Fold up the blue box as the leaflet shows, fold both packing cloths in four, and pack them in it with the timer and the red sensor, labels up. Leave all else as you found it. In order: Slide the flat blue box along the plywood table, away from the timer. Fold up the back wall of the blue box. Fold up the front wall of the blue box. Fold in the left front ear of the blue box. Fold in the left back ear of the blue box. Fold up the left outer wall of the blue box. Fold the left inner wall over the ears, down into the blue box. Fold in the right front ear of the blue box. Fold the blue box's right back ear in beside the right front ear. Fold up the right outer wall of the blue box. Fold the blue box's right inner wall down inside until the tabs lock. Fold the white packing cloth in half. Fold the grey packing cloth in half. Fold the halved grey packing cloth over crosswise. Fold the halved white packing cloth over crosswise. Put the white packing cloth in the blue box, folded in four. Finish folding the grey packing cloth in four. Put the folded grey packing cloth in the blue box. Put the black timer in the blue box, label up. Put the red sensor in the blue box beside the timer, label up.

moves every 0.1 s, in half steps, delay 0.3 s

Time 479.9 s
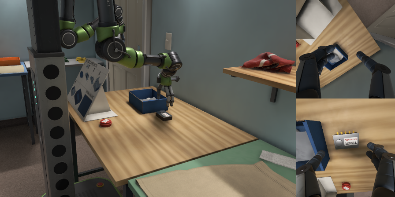C519 R519616568500600499543499410105t500438646i512561647m488560647e456540508 L452557657500600500535500594054t500536646i512465647m488465646e385539592

R507554492t500499500i500501500m500501500
R503554495t500500499i500500499m500501500
R501554498i500499500m500501500
R498554499t500501500i500499500m500499500
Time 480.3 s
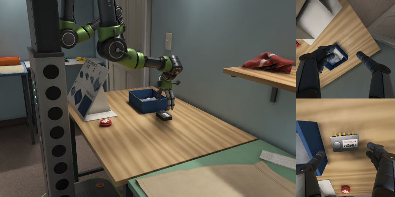C519 R521624567500600499543499410104t500439646i512560647m488560647e458540509 L452557657500600500535500594054t500536646i512465647m488465646e385539592

R498552499
R498536499
hold
hold
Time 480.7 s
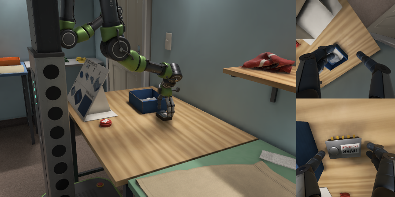C519 R521632567500600499543499410103t500439645i512559647m488560647e461540511 L452557657500600500535500594054t500536646i512465647m488465646e385539592

hold
Rt500504501i500496501m500497501
Rt500502500i500498500m500498500
Rt500505500i500496500m500497500
Rt500510501i500493501m500493501
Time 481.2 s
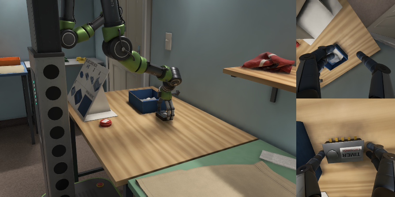C519 R521635567500600499543499410101t500440646i512559647m488559647e462539512 L452557657500600500535500594054t500536646i512465647m488465646e385539592

Rt500518501i500487501m500487501
Rt500519499i500485500m500486500
Rt500523498i500481499m500482499
Ri500481500
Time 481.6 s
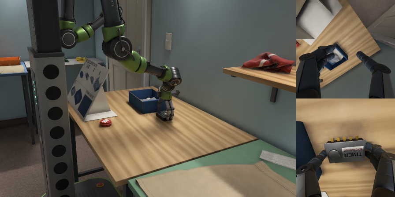C519 R521635567500600499543499410088t500448646i512553647m488553648e462539512 L452557657500600500535500594054t500536646i512465647m488465646e385539592

Rt500525497i500478499m500479499
hold
Rt500525497i500477499m500478499
hold
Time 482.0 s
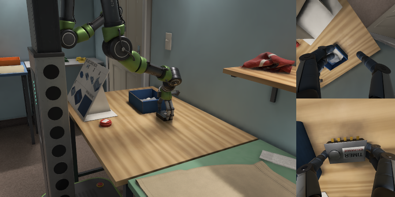C519 R521635567500600499543499410085t500450646i512552647m488552647e462539512 L452557657500600500535500594054t500536646i512465647m488465646e385539592

hold
Rt500523498i500479499m500480499
hold
hold
Rt500522499i500481500m500482500
Rt500521499
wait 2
R500468500
R500438500
R498412499
R496404500
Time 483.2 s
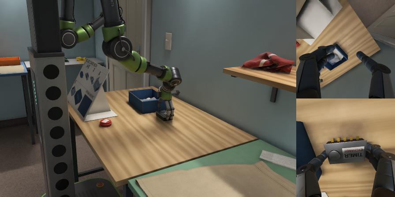C519 R521635567500600499543499410085t500449645i512552647m488552647e462540512 L452557657500600500535500594054t500536646i512465647m488465646e385539592

R494410503
R491422509
R478438527
R463452546
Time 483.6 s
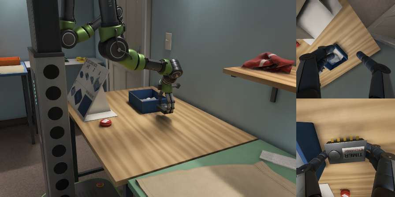C519 R521621567500600500543499410085t500449645i512552647m488552647e457540508 L452557657500600500535500594054t500536646i512465647m488465646e385539592

R453468565500502500500
R451480573
R453488577502502501500
R459492578502502501500
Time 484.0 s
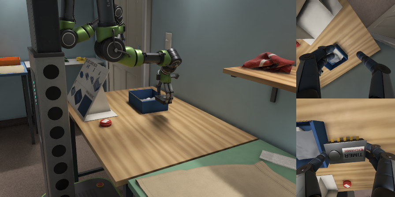C519 R516610574500600499542499409085t500449645i512552647m488552647e455540508 L452557657500600500535500594054t500536646i512465647m488465646e385539592

R463496580
R463496580
R465496581502502501500
R465496581
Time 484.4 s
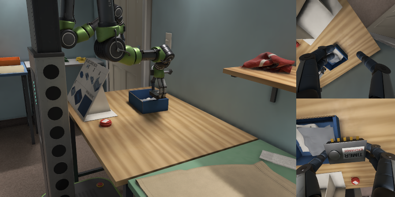C519 R509609586500600499541499409085t500449645i512552647m488552647e456540511 L452557657500600500535500594054t500536646i512465647m488465646e385539592

R464500583
R462506582500502500500
R464514578
R468526571
